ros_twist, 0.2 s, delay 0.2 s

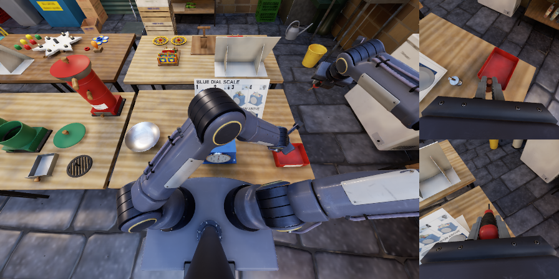R 521 -466 386, 54 -31 -79, -47 -88 2, 29. L 338 -362 182, 29 -55 -78, -89 -46 0, 11. Base. Head 0 62. Camera 36 -3 789, 47 0 -88, 0 -100 0

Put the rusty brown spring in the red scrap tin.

right_twist: {linear: {x: 0.000, y: 0.000, z: 0.000}, angular: {x: 0.00, y: 0.00, z: 0.00}}
right_gripper: {position: 0.000}
left_twist: {linear: {x: -0.016, y: -0.151, z: -0.142}, angular: {x: -0.02, y: -0.02, z: -0.22}}
left_gripper: {position: 0.000}
cmd_vel: {linear: {x: 0.000, y: 0.000}, angular: {z: 0.00}}
head: {pan: 0.00, tilt: 0.00}
